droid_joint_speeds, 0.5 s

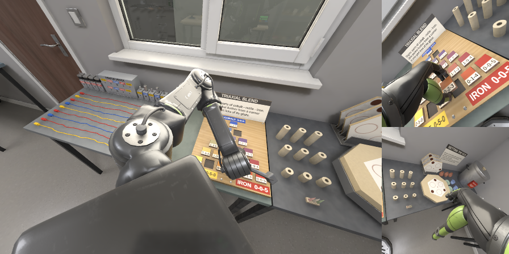R joints 129 40 -84 101 -87 97 -118, 448 -146 478, 0 0 -100, 100 0 0, 96, tips 15 -12 123, 21 106 124, 4 106 125, -13 107 122, -28 104 102. L joints 81 45 -117 138 -147 102 -43, 343 210 55, 2 2 -100, -80 -60 -3, 38, tips 14 -20 124, 24 -74 125, 6 -72 125, -10 -42 56, -22 -41 51. Torso joints 391. Base. Head 63 49. Camera 59 69 597, 30 59 -75, 89 -46 0

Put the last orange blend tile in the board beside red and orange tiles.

[0.00, 0.00, 0.00, 0.00, 0.00, 0.00, 0.00, 0.00, 0.000, 0.000, 0.000, 0.000, 0.000, 0.000, 0.000, 0.000, 0.000, 0.000, 0.000, 0.000, 0.000, 0.000, 0.000, -0.04, -0.08, 0.01, -0.04, -0.01, 0.01, 0.01, 0.76, 0.000, 0.000, 0.000, 0.000, 0.000, 0.000, 0.000, 0.000, 0.000, 0.000, 0.000, 0.000, 0.000, 0.000, 0.000, 0.001, 0.000, 0.000, 0.000, 0.00, 0.00]
